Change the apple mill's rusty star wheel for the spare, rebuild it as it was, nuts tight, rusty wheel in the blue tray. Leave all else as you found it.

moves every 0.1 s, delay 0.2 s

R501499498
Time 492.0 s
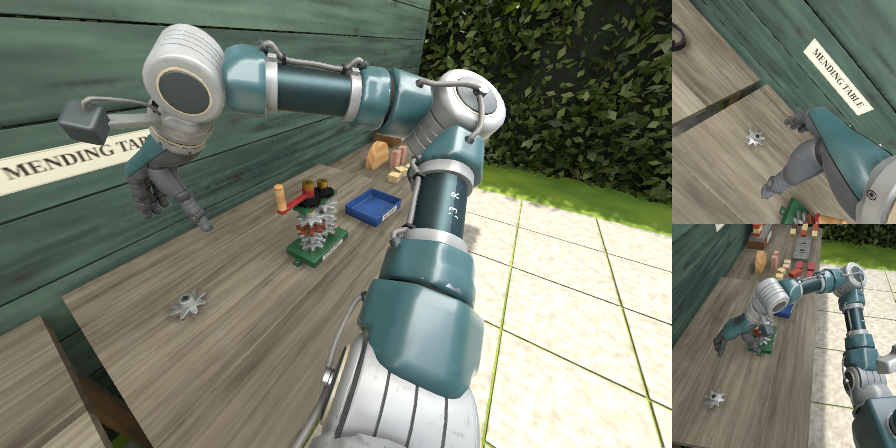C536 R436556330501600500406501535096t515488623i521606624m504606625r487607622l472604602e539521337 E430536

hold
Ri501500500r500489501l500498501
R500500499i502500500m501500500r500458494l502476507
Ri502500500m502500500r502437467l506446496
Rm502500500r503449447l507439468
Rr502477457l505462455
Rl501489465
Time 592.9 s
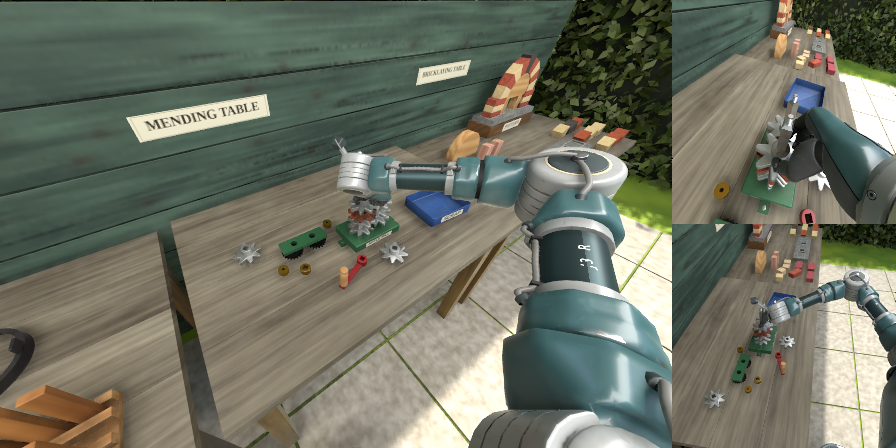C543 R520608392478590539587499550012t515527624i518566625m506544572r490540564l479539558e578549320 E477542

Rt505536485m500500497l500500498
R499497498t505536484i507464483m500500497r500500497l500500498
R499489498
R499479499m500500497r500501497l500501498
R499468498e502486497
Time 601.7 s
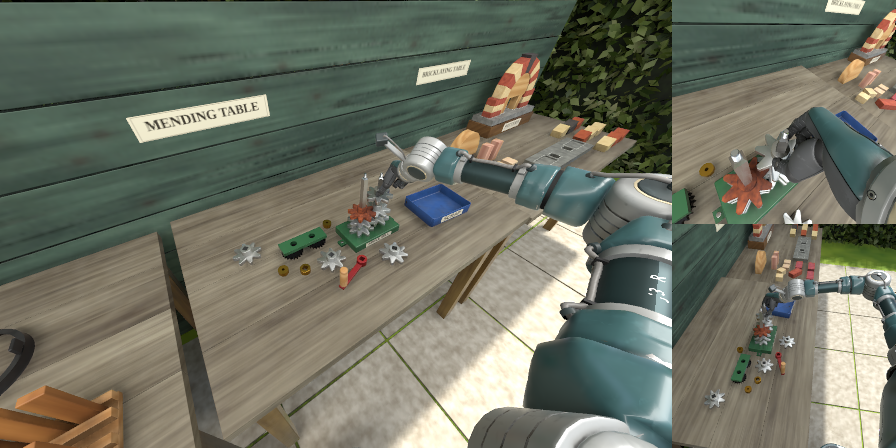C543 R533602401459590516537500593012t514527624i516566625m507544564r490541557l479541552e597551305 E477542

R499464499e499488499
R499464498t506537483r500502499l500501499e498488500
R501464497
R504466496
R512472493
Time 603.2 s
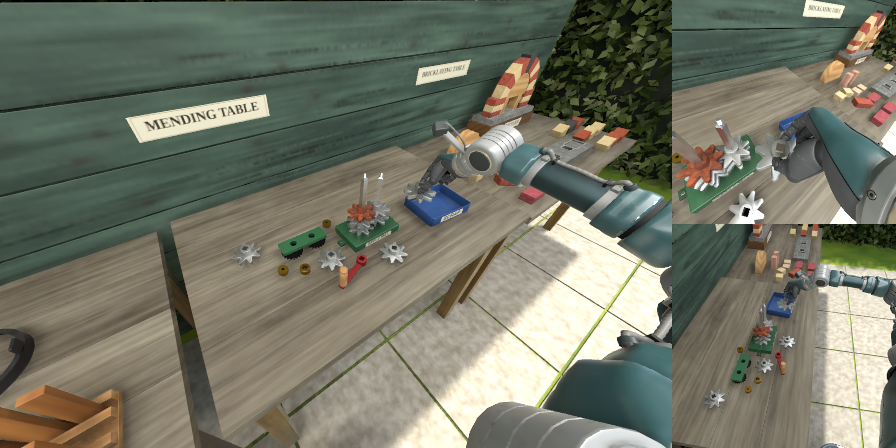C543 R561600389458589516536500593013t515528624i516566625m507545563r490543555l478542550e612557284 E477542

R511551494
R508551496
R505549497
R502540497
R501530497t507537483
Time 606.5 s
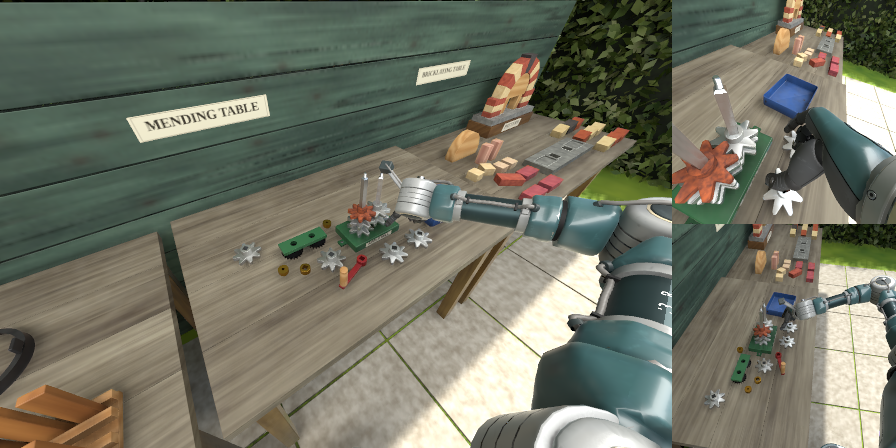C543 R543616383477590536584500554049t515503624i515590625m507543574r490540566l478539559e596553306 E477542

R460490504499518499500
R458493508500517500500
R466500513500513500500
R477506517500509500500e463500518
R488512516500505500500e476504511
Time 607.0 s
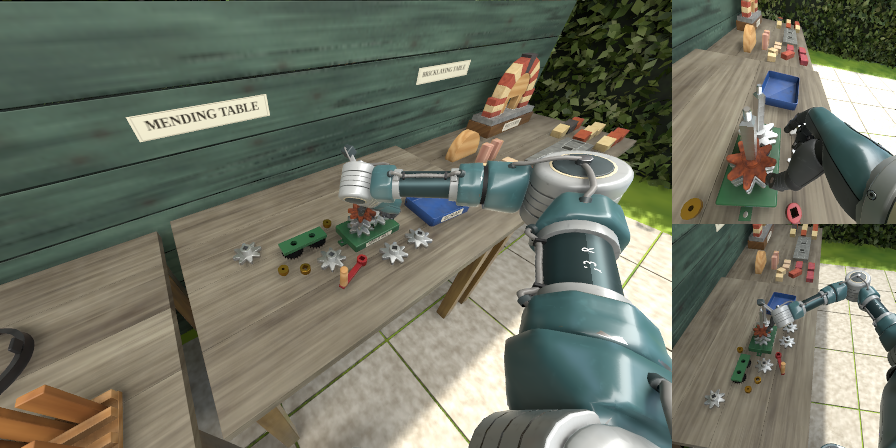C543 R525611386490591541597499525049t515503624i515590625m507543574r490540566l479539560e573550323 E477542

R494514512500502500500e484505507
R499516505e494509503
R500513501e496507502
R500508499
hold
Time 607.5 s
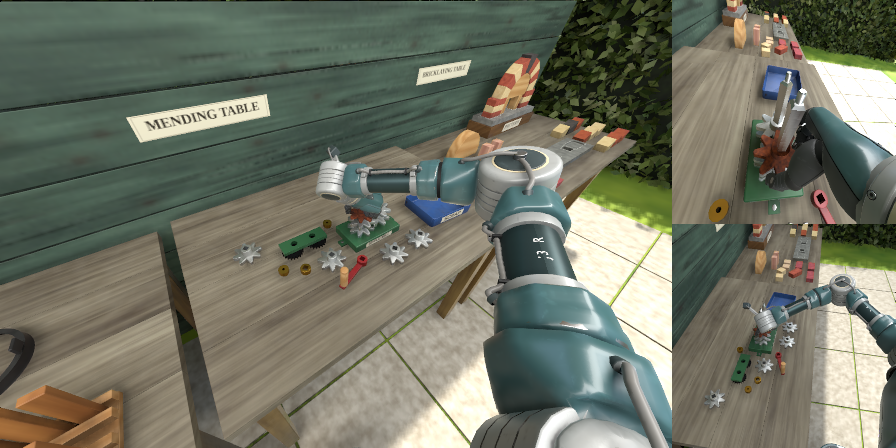C543 R520618392493591541598499519049t515503624i515590625m507543574r490540566l479539560e566553326 E477542

hold
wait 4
R499500499t500507500i500494500
R499501499t500513500i500488500
R500501499t500513500i500487500
R500500499t500506500i500488500
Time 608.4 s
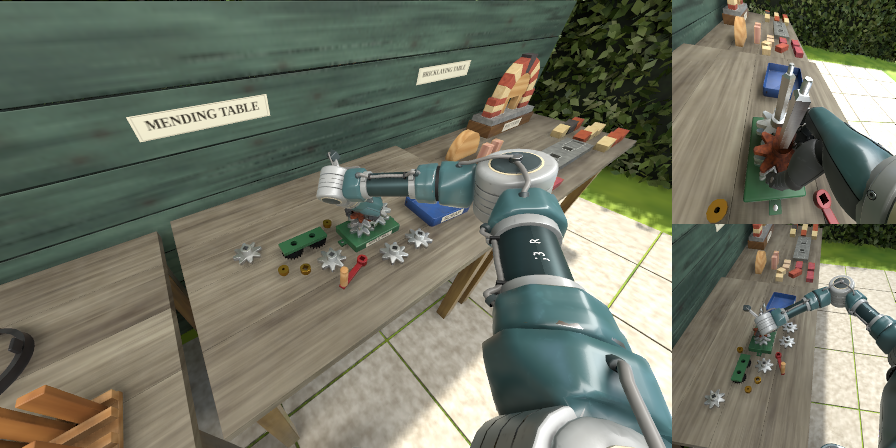C543 R520619392493591541598499519040t515509624i515584625m507543574r490540566l479539560e565553326 E477542

R500500499t500508500i501492500r500500499l500500499
Rt501526496i503475496m500500498r500500497l500500497
Rt503543488i505460487m500500497
Rt503546485i505456484m500500497r500500497l501500497
Rt504547483i506454482m500500497r500500497l501501498
Rt505546484m500500497r500500497l501501498
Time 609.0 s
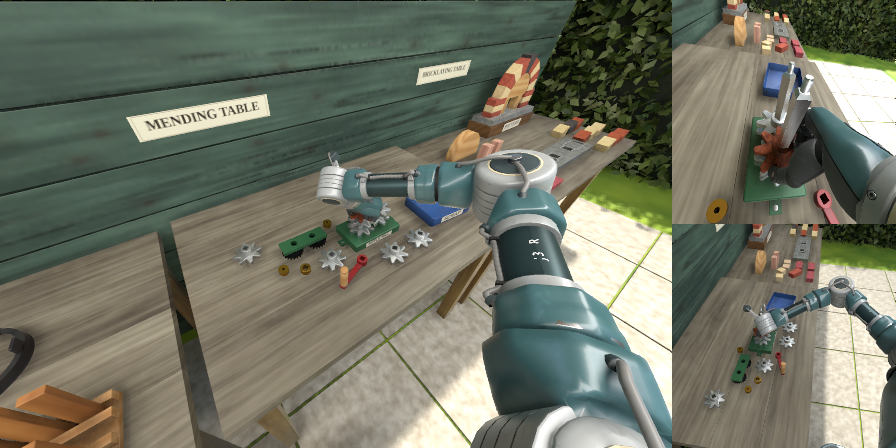C543 R520620392493591541598499519032t515514624i515579625m507543572r490540563l479539557e565553326 E477542

Rm500500497r500500497l500500498
R501499499m500500497r500500497l500500498
R501496499
R501493499m500500497r500501498l500501498
R501490499
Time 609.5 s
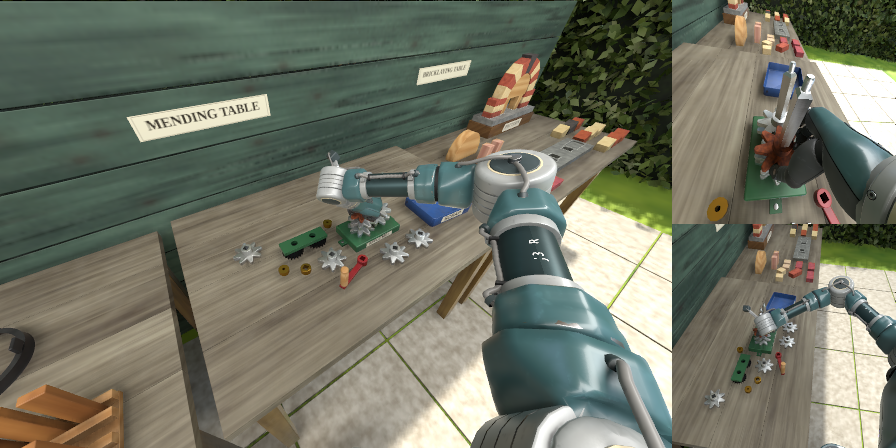C543 R520619392493591541598499520030t514516624i516580625m507543567r490540559l479540554e566553326 E477542

R501487499
R501483498m500501498r499501499l500501499
R501479498
R500474498
R500470498t507545484m500501499r500501499l500500499
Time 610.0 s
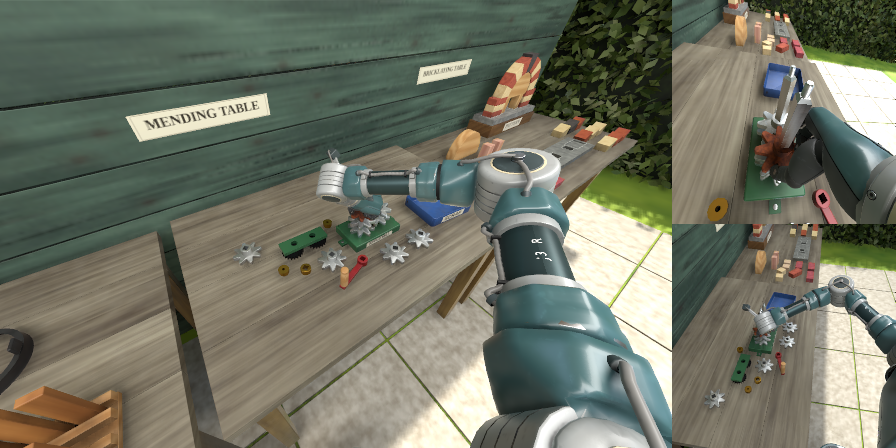C543 R520617392493591540598499520031t514516624i515580625m507544564r490541557l478542552e566552325 E477542

R501466498
R501462498e503484497
R501458498
R500458499
R501459499
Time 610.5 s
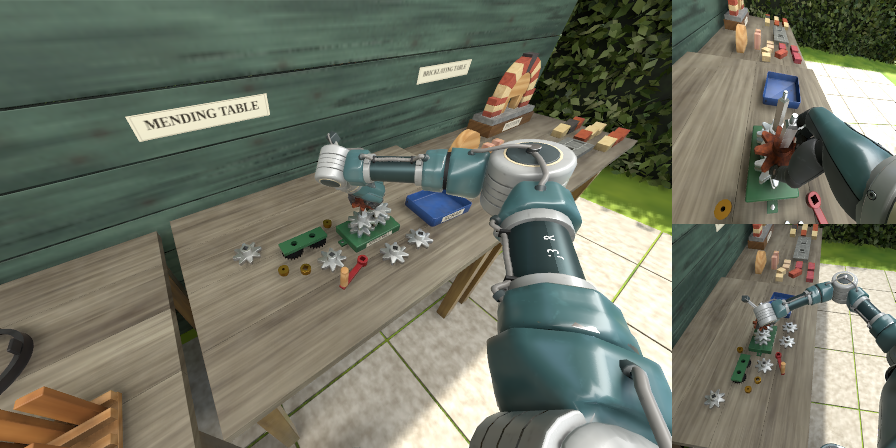C543 R520604392493591541598499520032t515516624i515580625m507545562r490542556l478542551e568546324 E477542

R501459498
R501458498
R502459499e501483496
R507462501501498500500
R513469504500496500500
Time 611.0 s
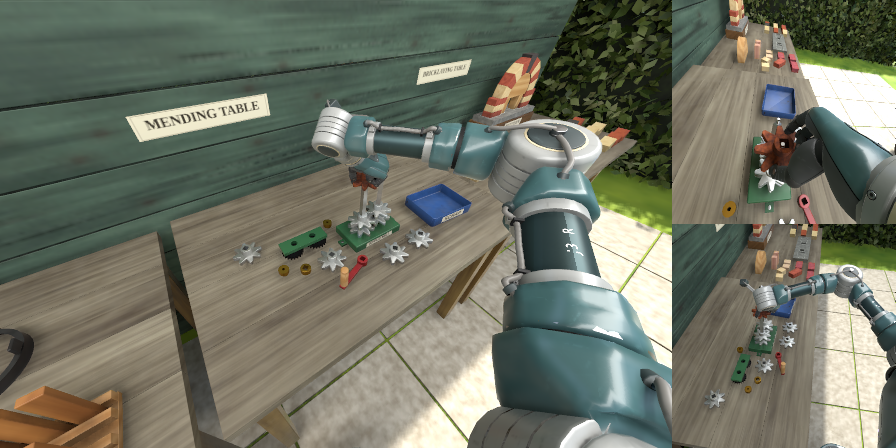C543 R520586392493591541598499519031t515516624i515580625m507545562r490542556l478542551e568539323 E477542

R527481509500495500500
R539493514501494500500
R548505517501492500500
R549512517500490500500e534513482
R548517517500488500500e533513480
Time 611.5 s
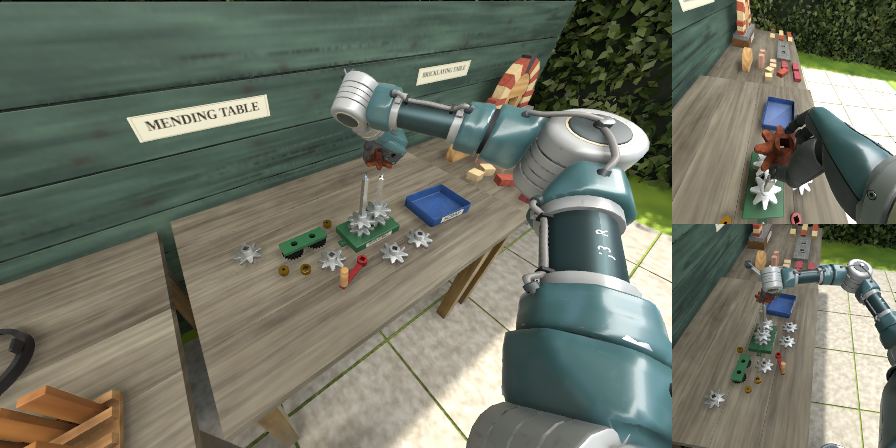C543 R533577397490591540596499527031t515516624i515580625m507545562r490542556l478542551e579540317 E477542

R547520517501487500500e531516480
R546524516501486500500e528516480
R546526516500485500500
R545527516500485500500
R544529516501485500500
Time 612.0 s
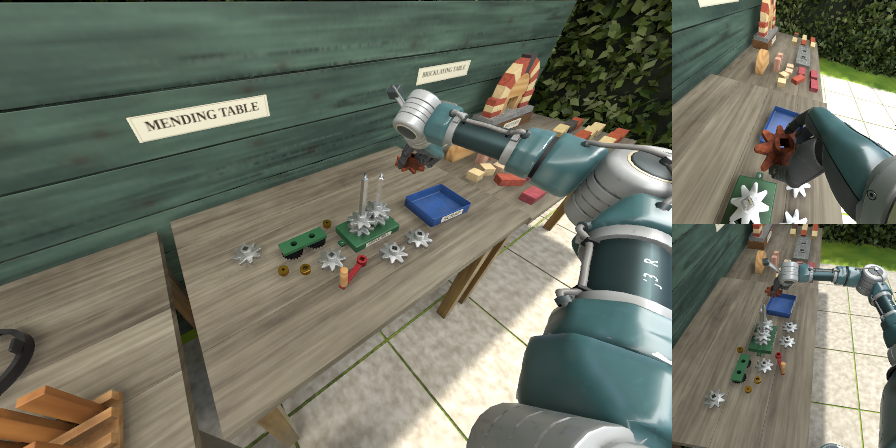C543 R557588406481591536588500548031t515516624i515580625m507545562r490542556l478542551e594547307 E477542

R541531515501486500500
R540533514501487500500
R538535514501488500500
R536538513500489500500
R530540511500491500500e491510510
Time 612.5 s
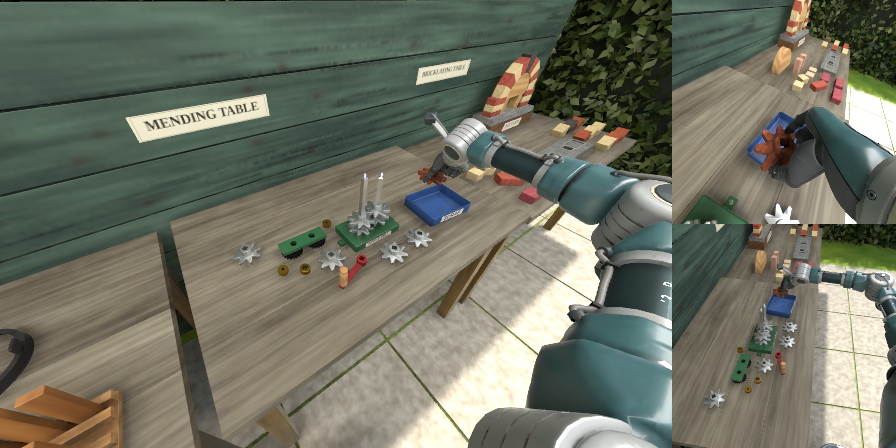C543 R579604414472591530573500568031t515516624i515580625m507545562r490542556l478542551e599554302 E477542

R523539509501493500500e489510512
R514531505501496500500
R507522501501497500500
R500510499
hold
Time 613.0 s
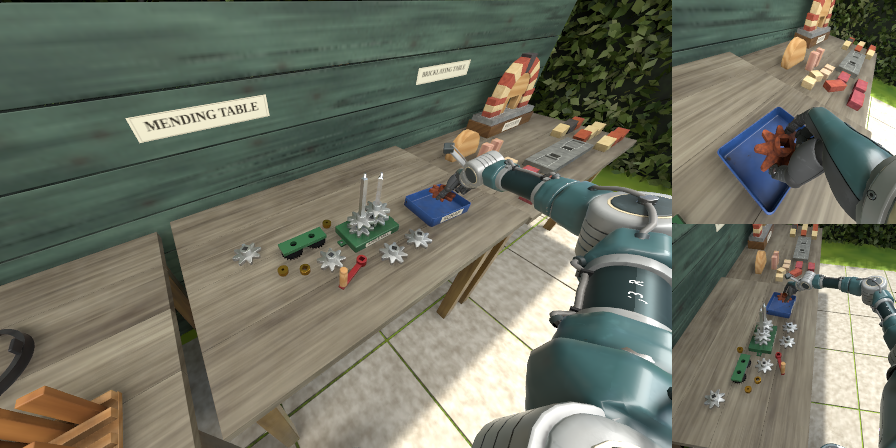C543 R592624419468591526563500577031t515516624i515580625m507545562r490542556l478542551e596559306 E477542

R498498498
hold
hold
hold
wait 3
R498497498
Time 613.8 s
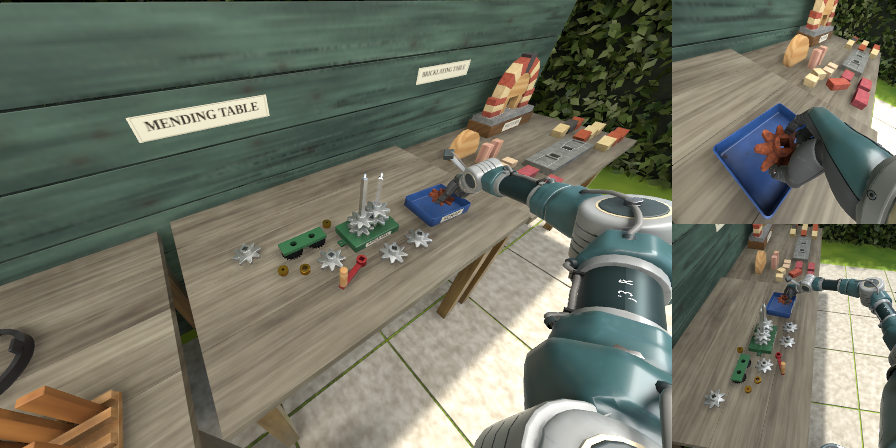C543 R592626420468591526563499578031t515516624i515580625m507545562r490542556l478542551e595559306 E477542

hold
R498497497
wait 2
B501500500
B507496500
B517490500
B524486500
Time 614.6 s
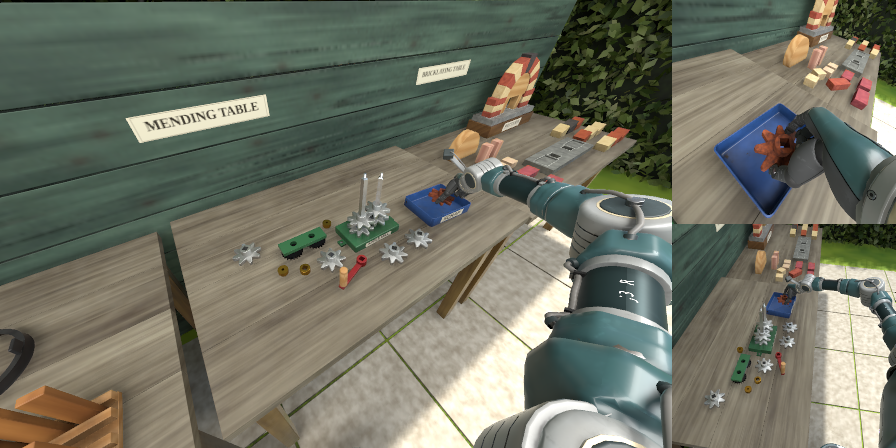C543 R592625419468591527563499578031t515516624i515580625m507545562r490542556l478542551e596559307 E477542

B522488501
hold
hold
hold
hold
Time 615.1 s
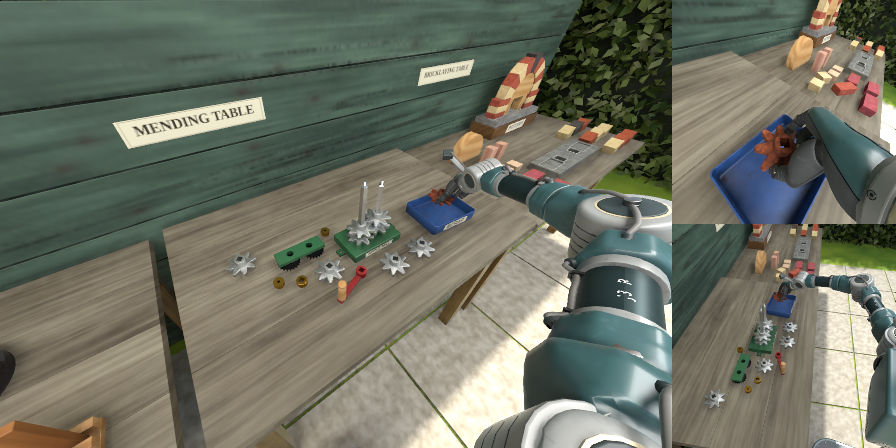C543 R591626419468591526563500578031t515516624i515580625m507545562r490542556l478542551e596559304 E477542

R499500500
hold
hold
hold
hold
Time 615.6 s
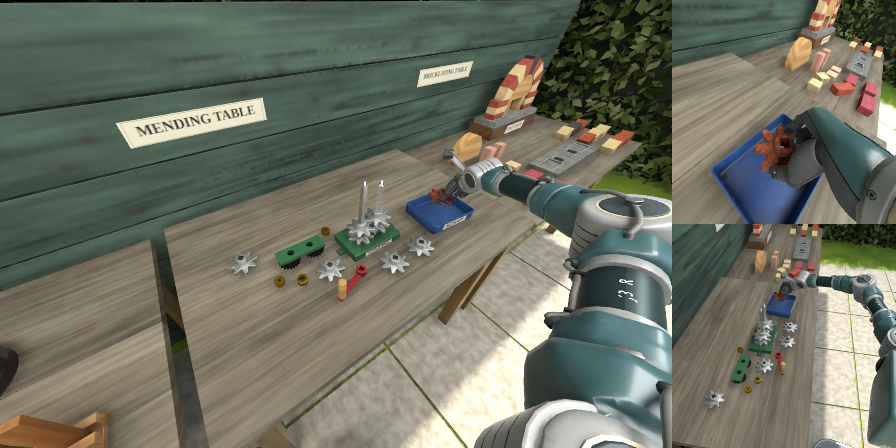C543 R592626419468591526563499578031t515516624i515580625m507545562r490542556l478542551e595559306 E477542

hold
R499506498
R500514497
R500521497
R500523498
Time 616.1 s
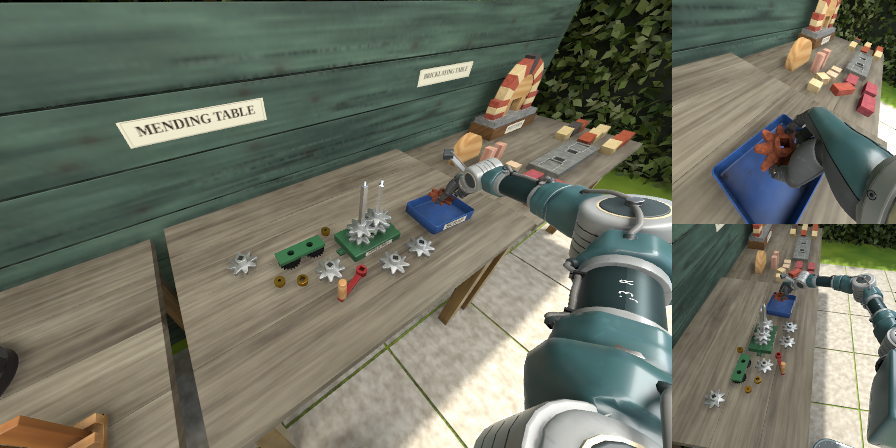C543 R592627419468591526563500578031t515516624i515580625m507545562r490542556l478542551e595560307 E477542

R499522498
R499519498
R498513497
R499509497
R499507497500501500500
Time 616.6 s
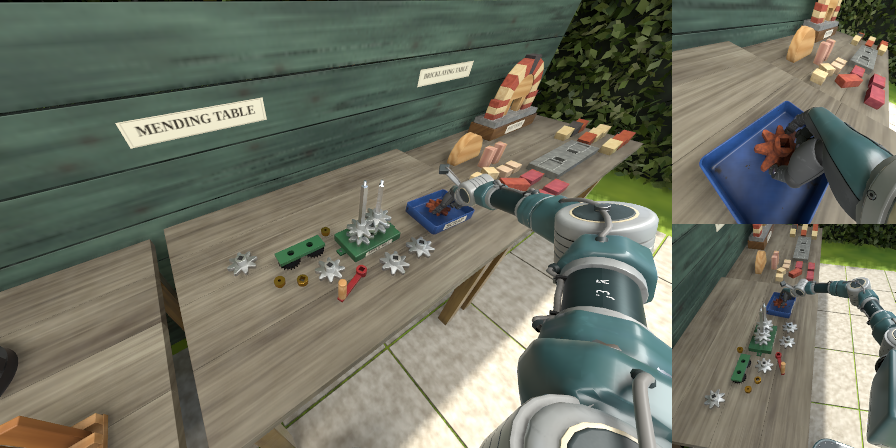C543 R592639419468591526563500578031t515516624i515580625m507545562r490542556l478542551e592565309 E477542

R499506498
R498506498
hold
hold
Rt503534490i504463490r500501500
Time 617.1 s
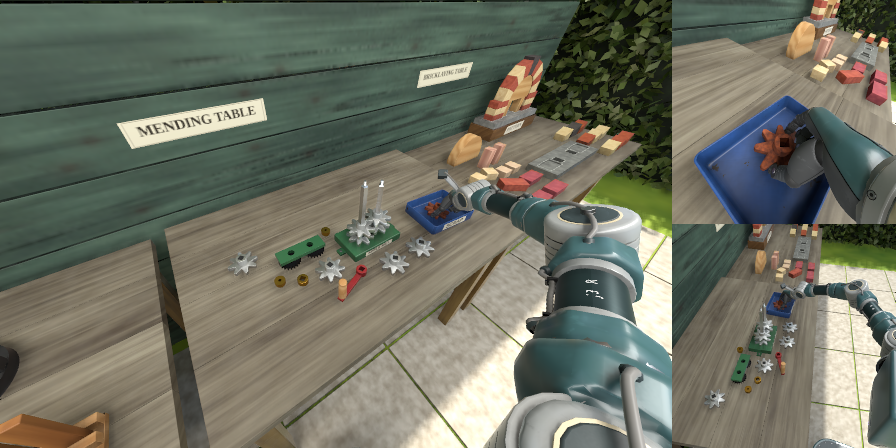C543 R592641420467591527563500577031t516517624i515580625m507545562r490542556l478542551e591566311 E477542

Rt501512499i501487499
Rt500499500i500501500r500499500
Rt500499500i500501500r500499500
Rt500499500i500501500
Rt499498500i499502500
Rt499494500i500506500m500499502r500500501l500499501
R497504498t498490500i500509500m500499506r500498503
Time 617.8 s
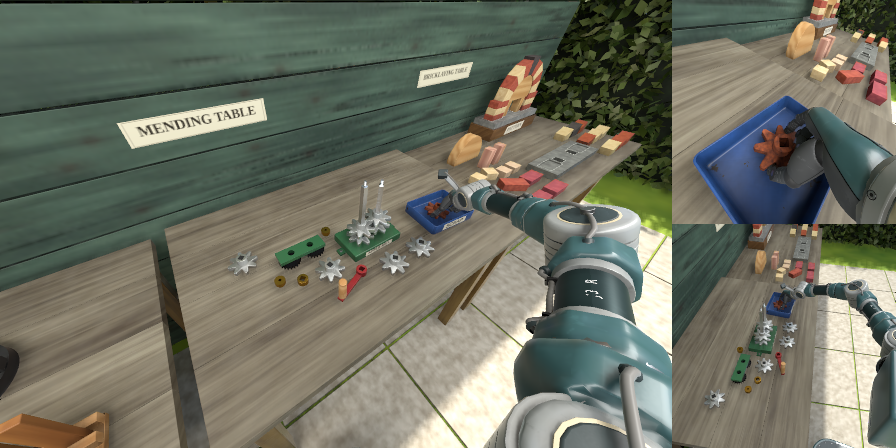C543 R593641420468591527563500577035t518514624i516582625m507545562r490542556l478542551e591566311 E477542

R498496498t497490500i499510500r500499506l501498505
R499486496t496491500i499507500m500500506l501499504
R505475486500499500500i499502500m500500506r500500503l501498504
R511470474t499502500i500496500r500500502l501499503
R506469463501498500500t500504500i500494500m500500503r500500502
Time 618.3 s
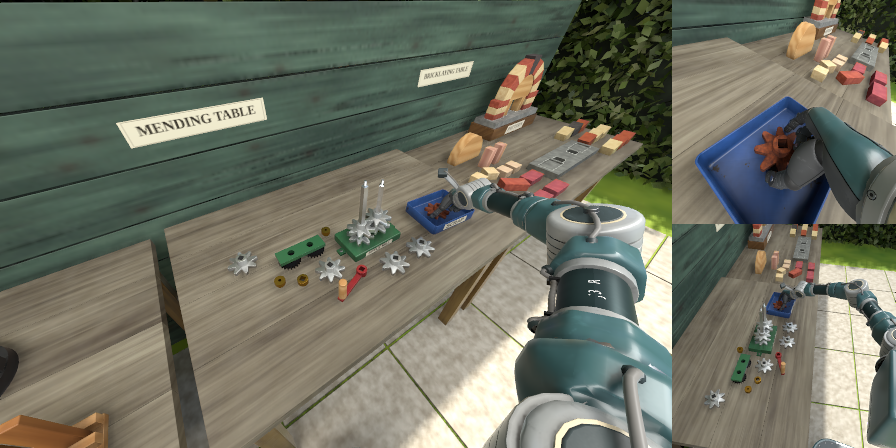C543 R592638419468591526563500578050t515504624i515593625m507544570r490540562l479540555e594563307 E477542

R493470458t501504500i500494500r500500502l500500502
R477473457500498500500r500500502
R466477459499498500500r500500502l500500501
R458482463499497500500l500500501
R455485466500497501500
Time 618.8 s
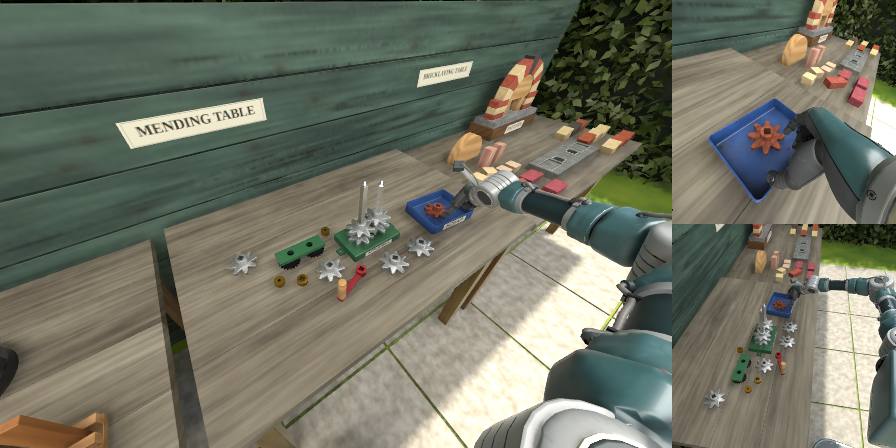C543 R589623401467591527561499579043t515507624i515586625m507544574r490540565l479539558e609559288 E477542

R453487469500497501500
R451489471499496500500
R449491473499496500500
R448492474500496501500
R448493476500496501500
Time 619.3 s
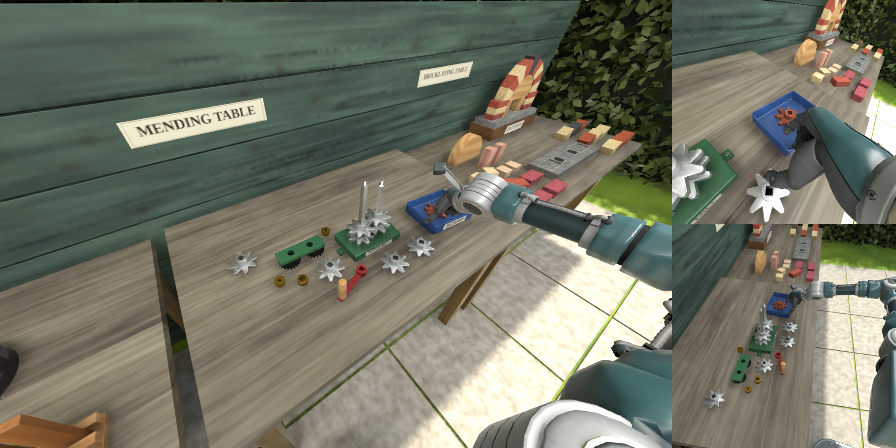C543 R566616385466591525557499582043t515507624i515586625m507544574r490540566l478539559e612558283 E477542

R447494477500496500500
R447496478500496500500
R446497479500496501500
R446498481500496501500
R445499482500495500500
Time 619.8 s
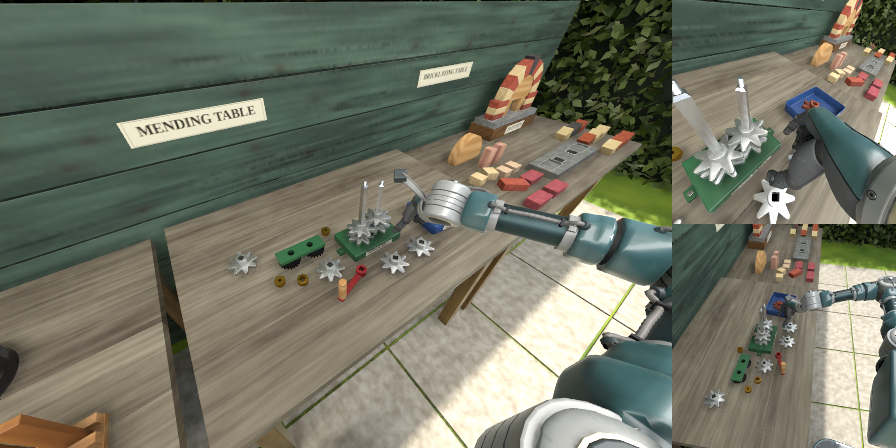C543 R540614374464590523552499586043t515507624i515586625m507544574r490540566l478539559e608559291 E477542

R445500483500495500500
R445500484500496501500
R445502484500496501500
R444503485500496500500
R444504487500496500500
